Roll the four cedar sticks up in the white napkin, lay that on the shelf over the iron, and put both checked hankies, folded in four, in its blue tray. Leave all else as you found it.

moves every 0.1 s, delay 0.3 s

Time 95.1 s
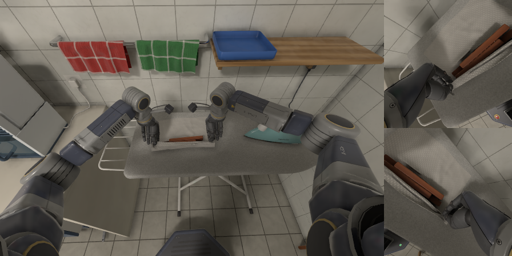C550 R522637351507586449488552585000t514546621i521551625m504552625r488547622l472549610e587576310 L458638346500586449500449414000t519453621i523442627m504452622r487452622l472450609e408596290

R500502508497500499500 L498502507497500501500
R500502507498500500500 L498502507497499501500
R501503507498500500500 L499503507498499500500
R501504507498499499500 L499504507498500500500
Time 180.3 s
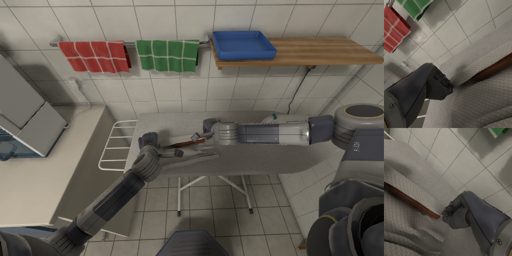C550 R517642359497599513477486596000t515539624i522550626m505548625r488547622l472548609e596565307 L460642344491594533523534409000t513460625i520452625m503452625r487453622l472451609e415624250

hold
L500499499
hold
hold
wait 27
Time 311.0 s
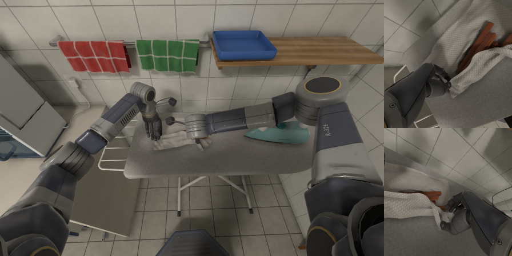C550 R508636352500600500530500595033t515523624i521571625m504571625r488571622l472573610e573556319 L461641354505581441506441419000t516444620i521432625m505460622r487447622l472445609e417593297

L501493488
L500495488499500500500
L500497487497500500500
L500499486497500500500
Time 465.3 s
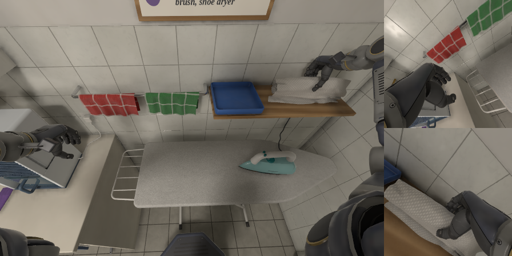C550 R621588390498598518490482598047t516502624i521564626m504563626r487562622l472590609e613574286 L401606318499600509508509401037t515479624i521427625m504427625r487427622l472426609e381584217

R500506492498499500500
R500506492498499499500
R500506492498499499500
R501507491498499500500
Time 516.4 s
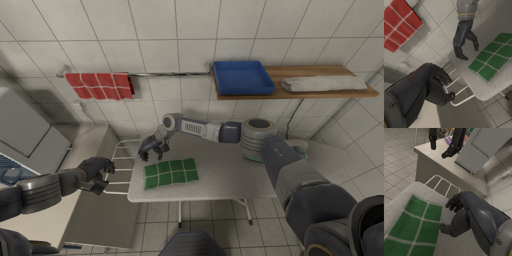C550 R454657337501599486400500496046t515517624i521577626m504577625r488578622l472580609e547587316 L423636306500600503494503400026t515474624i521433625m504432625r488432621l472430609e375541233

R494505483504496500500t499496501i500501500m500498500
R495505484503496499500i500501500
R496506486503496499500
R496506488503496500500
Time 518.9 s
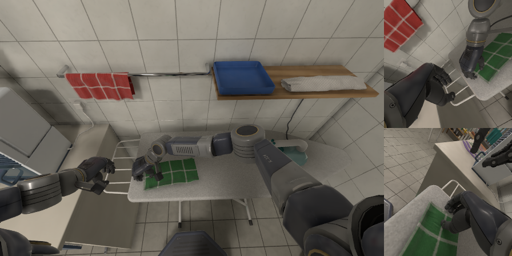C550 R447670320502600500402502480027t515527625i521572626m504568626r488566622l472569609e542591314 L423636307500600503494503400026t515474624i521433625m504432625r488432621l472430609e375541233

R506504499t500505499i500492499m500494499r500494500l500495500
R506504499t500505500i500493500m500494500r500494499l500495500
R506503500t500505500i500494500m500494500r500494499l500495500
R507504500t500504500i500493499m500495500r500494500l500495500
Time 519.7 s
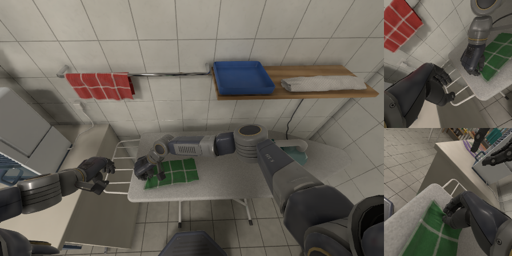C550 R449670320502600501402503480003t515538625i521559626m504553626r487551622l472556609e544591314 L423636307500600503494503400026t515474624i521433625m504432625r488432621l472430609e375541233

Rt500509497i499493498m500496498
Rt501520492i498488495m501493496
Rt503530487i498484493m501490495
Rt503531485i498482492
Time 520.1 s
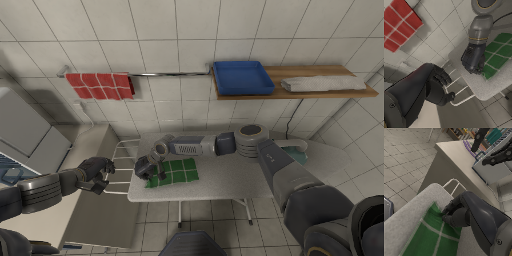C550 R450670321503600501402503480000t516539625i522555626m504552627r487547622l472550609e544591314 L423636307500600503494503400026t515474624i521433625m504432625r488432621l472430609e375541234

hold
Ri497482492
R503503497i492486494
R503501497t502529486
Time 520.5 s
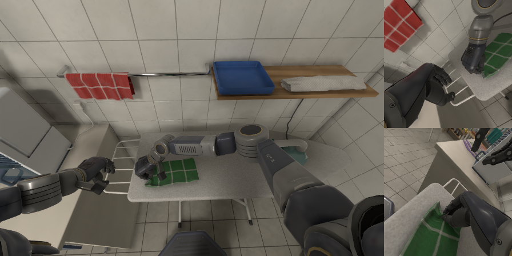C550 R450670321503600501402503480000t516541625i522554626m504551626r487547622l472549609e544591314 L423636307500600503494503400026t515474624i521433625m504432625r488432621l472430609e375541233

R503499498
R503497499i496485493
R503495499
R503493499
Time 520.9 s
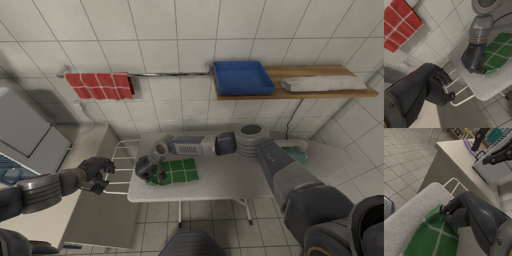C550 R450670321503600501402503480000t514543624i524552626m503551626r487547622l472549609e545591314 L423636307500600503494503400026t515474624i521433625m504432625r488432621l472430609e375541233

R503492500
R503491500500500499500
R503491500500500498500e498488505
R505491500501500497500e499488505
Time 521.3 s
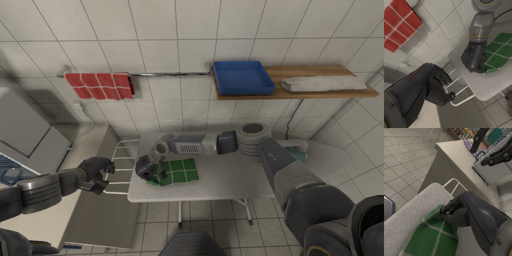C550 R451669320504600501402504480000t515543624i525552626m503551626r487547622l472549609e546590314 L423636306500600503494503400026t515474624i521433625m504432625r488432621l472430609e375541233

R506491500501500497500e501490504
R508490500501500497500e503493503
R509490500500500497500e504492503
R507493500
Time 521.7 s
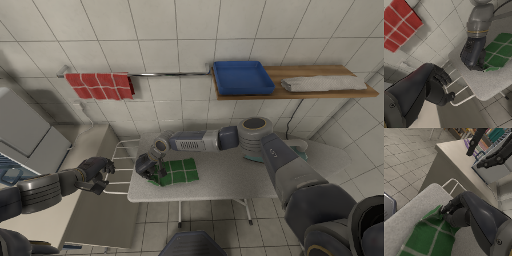C550 R453665321506600501402507480000t515544624i525552626m503551626r487547622l472549609e546586316 L423636306500600503494503400026t515474624i521433625m504432625r488432621l472430609e375541233

hold
hold
hold
hold
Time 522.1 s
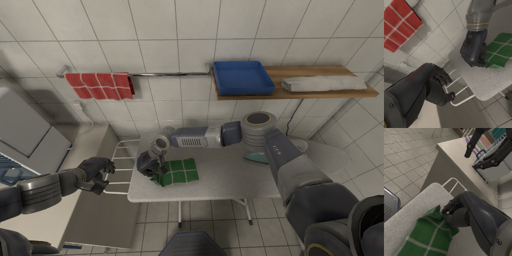C550 R456661322510599502403510480000t515544624i525552626m503551626r487547622l472549609e548582318 L423636306500600503494503400026t515474624i521433625m504432625r488432621l472430609e375541233

R505494499500500501500
R509489500500500502500
R511487501500500503500
R512488501
R512489501500500502500
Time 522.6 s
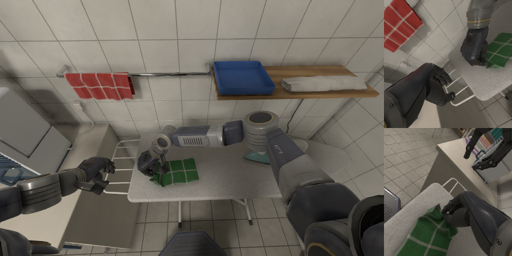C550 R457660322509600502402509480000t515544624i525552626m503551626r487547622l472549609e549582318 L423636306500600503494503400026t515474624i521433625m504432625r488432621l472430609e375541233

R511490501500500502500
R511491501499500502500
R512491501499500503500e515498499
R513492501499500503500
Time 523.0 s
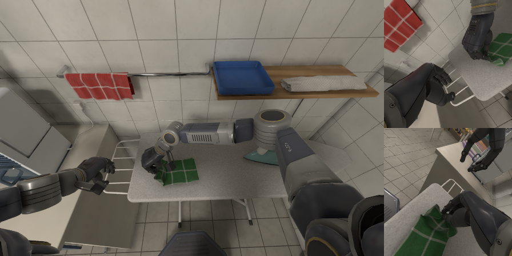C550 R461655322506600501402506480000t515544624i525552626m503551626r487547622l472549609e556581318 L423636306500600503494503400026t515474624i521433625m504432625r488432621l472430609e375541233

R514493501500500503500
R514494501499500504500
R514494501499500504500
R514494501499500504500
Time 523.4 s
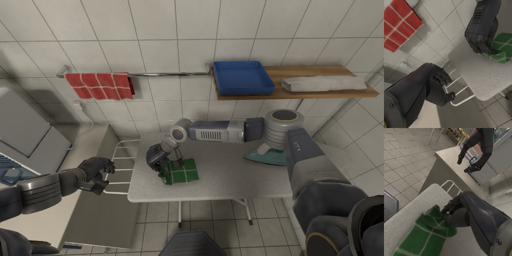C550 R466651323502600500402502480000t515544624i525552626m503551626r487547622l472549609e563580318 L423636306500600503494503400026t515474624i521433625m504432625r488432621l472430609e375541233

R515495501499500504500
R515496501499500504500
R515498502499500504500e516504493
R515500502499500504500
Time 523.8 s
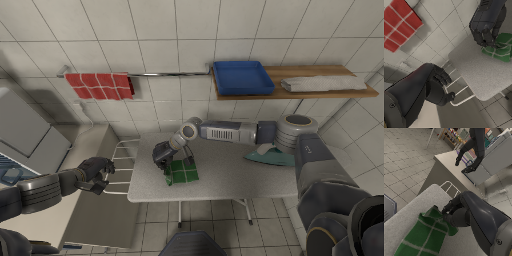C550 R472649324495600499402495480000t515544624i525552626m503551626r487547622l472549609e571582315 L423636306500600503494503400026t515474624i521433625m504432625r488432621l472430609e375541233

R514501501499500504500
R514502501499500504500
R514503502499500504500
R514504502500500504500
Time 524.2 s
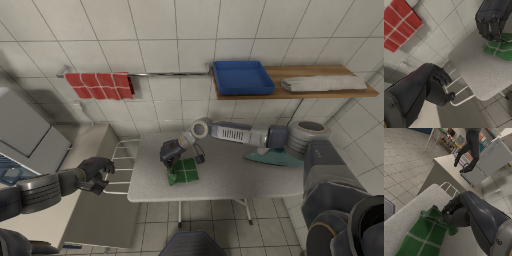C550 R478648325489599498403489480000t515544624i525552626m503551626r487547622l472549609e579584312 L422636306500600503494503400026t515474624i521433625m504432625r488432621l472430609e375541233

R514505502500500504500
R514505501499500505500
R514505501499500505500
R512506501499500504500
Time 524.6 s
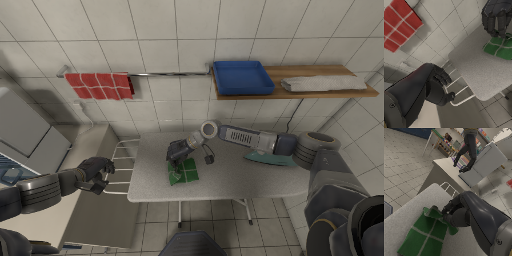C550 R483650327483598497404482480000t515544624i525552626m503551626r487547622l472549609e585590306 L422636306500600503494503400026t515474624i521433625m504432625r488432621l472430609e375541233

R511506501499500503500e506507491
R511507501499500503500e505506491
R512508501500500503500e505508490
R511509500500500503500
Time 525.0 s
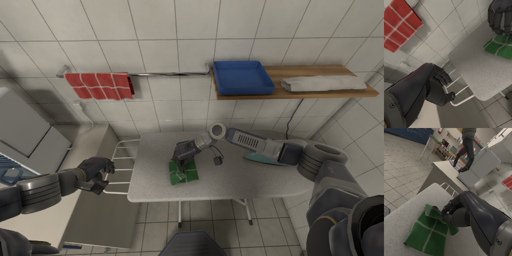C550 R488652328476597495405476481000t515544624i525552626m503551626r487547622l472549609e590595300 L422636306500600503494503400026t515474624i521433625m504432625r488432621l472430609e374541233

R511510501499500503500
R510509501499500503500
R509509500500500503500
R506506499500500502500
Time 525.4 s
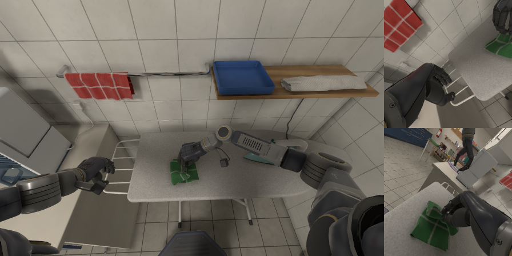C550 R493656328471596494406471481000t515544624i525552626m503551626r487547622l472549609e592599295 L422636306500600503494503400026t515474624i521433625m504432625r488432621l472430609e375541233

hold
hold
hold
hold
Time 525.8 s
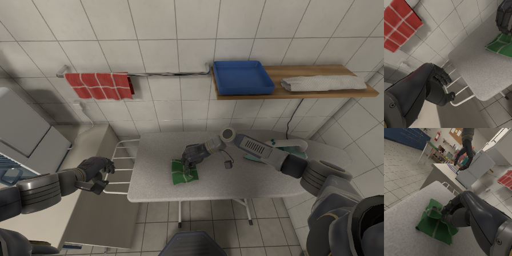C550 R496659329468595494407467481000t515544624i525552626m503551626r487547622l472549609e592603291 L422636306500600503494503400026t515474624i521433625m504432625r488432621l472430609e375541233

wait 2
R504503500
R507507501
R508508501500500499500
R508508500
R507507500
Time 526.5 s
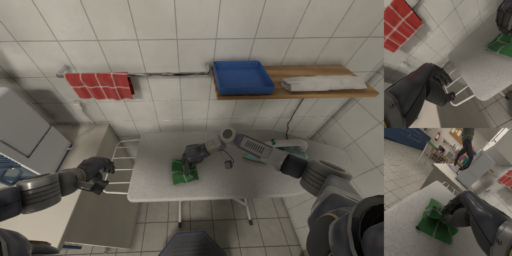C550 R496660329468595494407468481000t515544624i525552626m503551626r487547622l472549609e592603291 L422636306500600503494503400026t515474624i521433625m504432625r488432621l472430609e375541233

R506506500500500499500
R505506501501500498500
R505506501501500497500e500495504
R504505500501500496500
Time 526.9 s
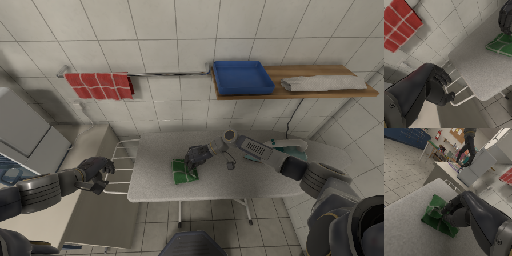C550 R499664329469595494407468481000t515544624i525552626m503551626r487547622l472549609e592604290 L422636306500600503494503400026t515474624i521433625m504432625r488432621l472430609e375541233

R504504500501500496500
R503504500501500497500
R503503500501500497500
hold
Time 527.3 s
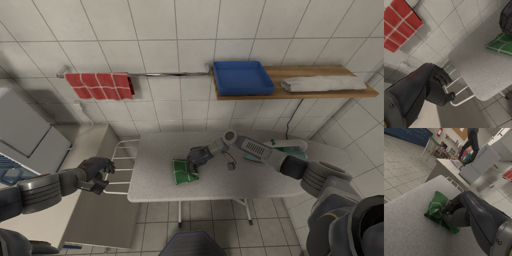C550 R501667330473596495406473481000t515544624i525552626m503551626r487547622l472549609e593603291 L422636306500600503494503400026t515474624i521433625m504432625r488432621l472430609e374541233

R501500499500500499500
hold
hold
hold
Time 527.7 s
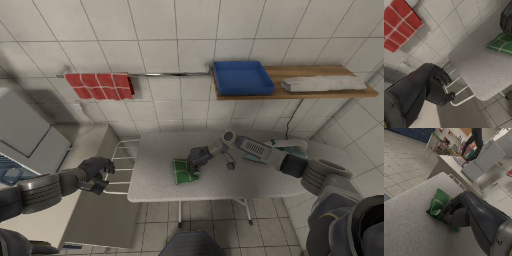C550 R503668331477597496405477480000t515544624i525552626m503551626r487547622l472549609e593602292 L422636306500600503494503400026t515474624i521433625m504432625r488432621l472430609e374541233

R501500499501500499500t503523489i495487494m501492496r500501500l500502500
R502500499501500497500t502508496i496496497m501501498r499509501l499507501
R502500499500500496500t501490500i498509500m501512500r500514501l499516501
R502500500500500496500t501483501i498513500m501513500r500516500l500518500
R502499500501500497500t501482501i498513499m501513499l501512499
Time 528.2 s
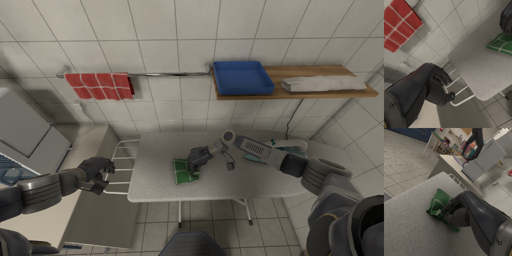C550 R503668331479598496404478480000t515544624i525553626m503551626r488547622l472549609e593602292 L422636306500600503494503400026t515474624i521433625m504432625r488432621l472430609e374541233

R503499499501500497500t500490501i499507500m500506500r500506499
R504499499501500496500t500497500m500502500r500503500
R504500499501500496500i500499500
R504500499501500497500t500501500i500499500m500499500
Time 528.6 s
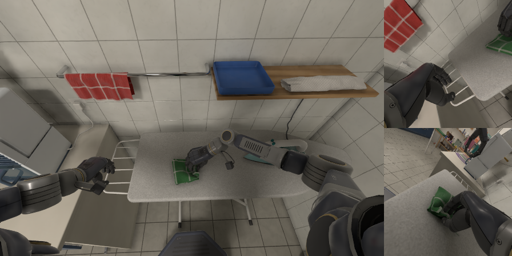C550 R504669331484599497403484480020t515530624i521565625m504565625r487564622l472567610e593599294 L422636306500600503494503400026t515474624i521433625m504432625r488432621l472430609e374541233

R504500500501500497500
R504499500501500496500
R504499499501500496500
R505499500500500497500
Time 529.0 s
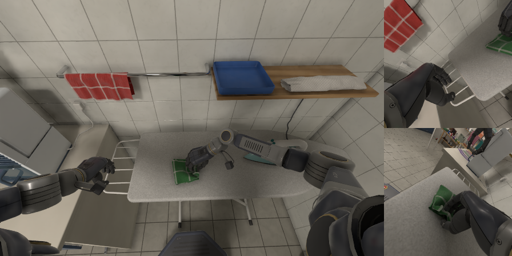C550 R505669331490599498403490480025t515527624i521567625m504567625r487567622l473569609e593597296 L422636306500600503494503400026t515474624i521433625m504432625r488432621l472430609e374541233

R506499500500500498500e501494504
R506500500501500498500
R507500500501500498500
R507499501500500498500
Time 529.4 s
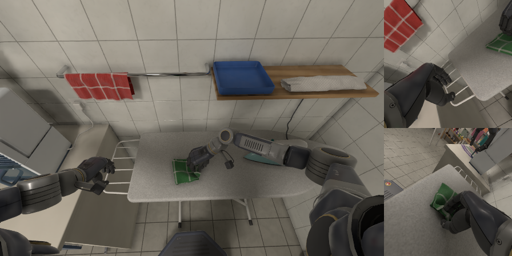C550 R507669331495600499402495480024t515527624i521566625m504566625r487567622l473569609e594595297 L422636306500600503494503400026t515474624i521433625m504432625r488432621l472430609e374541233

R506499500500500498500
hold
R501499499
hold
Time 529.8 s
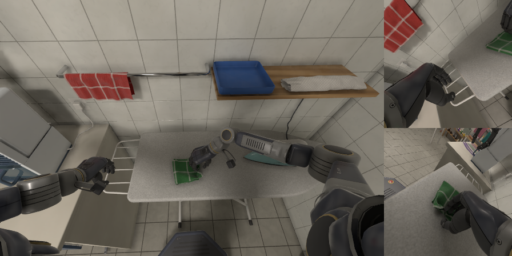C550 R510669332498600500402498480024t515527624i521566625m504566625r487567622l473569609e595593298 L422636306500600503494503400026t515474624i521433625m504432625r488432621l472430609e374541233

hold
R500496499t500496500i500504500m500504500r500504500l500504500
R500492499t500489500i500511500m500511500r500511500l500511500
R500490499
R499490499
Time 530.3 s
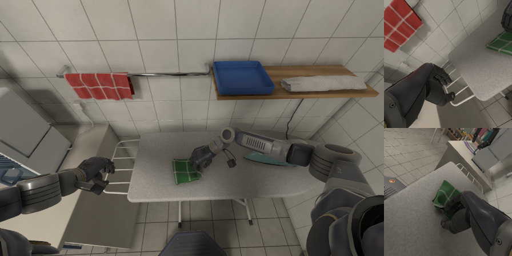C550 R511668332499600500402499480024t515527624i521567625m504566625r487567622l473569609e595592298 L422636306500600503494503400026t515474624i521433625m504432625r488432621l472430609e374541233

R499491498
R498491498
R495490498
R490488497e496491509
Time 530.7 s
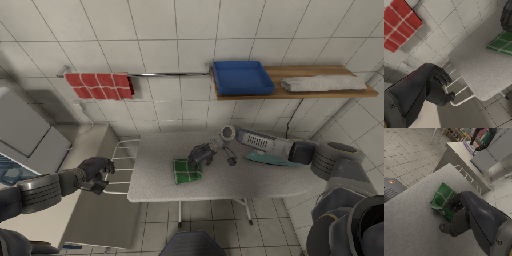C550 R510664332499600500402499480045t515517624i521577625m504577625r487578622l473579609e596590298 L422636306500600503494503400026t515474624i521433625m504432625r488432621l472430609e374541233

R485488497
R481489496
R479491496
R480494496
